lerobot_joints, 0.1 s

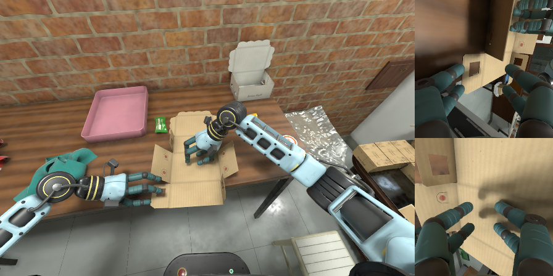R joints 43 19 -52 92 -113 81 -44, 454 34 27, -5 52 -85, 9 -85 -53, 30, tips 19 -23 131, 19 23 132, -19 23 131, -19 -23 131. L joints -29 56 4 130 -86 57 -62, 331 159 39, 17 -78 -60, 12 -59 80, 57, tips 19 38 131, 19 -35 130, -19 -39 131, -19 38 131. Torso joints 633. Base. Head -2 52. Camera 125 -1 547, 62 -2 -78, -3 -100 0
{"right_j1.pos": 42.9, "right_j2.pos": 18.7, "right_j3.pos": -52.1, "right_j4.pos": 91.6, "right_j5.pos": -113.3, "right_j6.pos": 81.5, "right_j7.pos": -43.7, "right_grip.pos": 27, "right_thumb_x.pos": 18.6, "right_thumb_y.pos": -22.9, "right_thumb_z.pos": 131.2, "right_index_x.pos": 18.6, "right_index_y.pos": 23.2, "right_index_z.pos": 131.5, "right_middle_x.pos": -18.6, "right_middle_y.pos": 23.2, "right_middle_z.pos": 131.4, "right_ring_x.pos": -18.6, "right_ring_y.pos": -23.1, "right_ring_z.pos": 131.3, "left_j1.pos": -29.0, "left_j2.pos": 55.8, "left_j3.pos": 4.2, "left_j4.pos": 130.3, "left_j5.pos": -86.4, "left_j6.pos": 57.1, "left_j7.pos": -61.9, "left_grip.pos": 51, "left_thumb_x.pos": 18.6, "left_thumb_y.pos": 37.8, "left_thumb_z.pos": 131.0, "left_index_x.pos": 18.6, "left_index_y.pos": -35.0, "left_index_z.pos": 130.5, "left_middle_x.pos": -18.6, "left_middle_y.pos": -38.7, "left_middle_z.pos": 131.5, "left_ring_x.pos": -18.6, "left_ring_y.pos": 37.5, "left_ring_z.pos": 130.8, "t1.pos": 632.7, "forward.pos": 0.0, "left.pos": 0.0, "turn_left.pos": 0.0, "pan.pos": -2.0, "tilt.pos": 51.6}

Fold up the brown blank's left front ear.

{"right_j1.pos": 42.3, "right_j2.pos": 18.7, "right_j3.pos": -52.2, "right_j4.pos": 90.9, "right_j5.pos": -113.3, "right_j6.pos": 80.7, "right_j7.pos": -44.4, "right_grip.pos": 37, "right_thumb_x.pos": 18.6, "right_thumb_y.pos": -23.0, "right_thumb_z.pos": 131.2, "right_index_x.pos": 18.6, "right_index_y.pos": 35.2, "right_index_z.pos": 132.5, "right_middle_x.pos": -18.6, "right_middle_y.pos": 36.4, "right_middle_z.pos": 133.1, "right_ring_x.pos": -18.6, "right_ring_y.pos": -23.2, "right_ring_z.pos": 131.3, "left_j1.pos": -28.1, "left_j2.pos": 55.8, "left_j3.pos": 3.2, "left_j4.pos": 130.6, "left_j5.pos": -86.9, "left_j6.pos": 56.9, "left_j7.pos": -60.8, "left_grip.pos": 54, "left_thumb_x.pos": 18.6, "left_thumb_y.pos": 38.0, "left_thumb_z.pos": 131.0, "left_index_x.pos": 18.6, "left_index_y.pos": -39.4, "left_index_z.pos": 131.5, "left_middle_x.pos": -18.6, "left_middle_y.pos": -37.5, "left_middle_z.pos": 131.7, "left_ring_x.pos": -18.6, "left_ring_y.pos": 37.6, "left_ring_z.pos": 131.1, "t1.pos": 631.9, "forward.pos": 0.0, "left.pos": 0.0, "turn_left.pos": 0.0, "pan.pos": -2.0, "tilt.pos": 51.6}
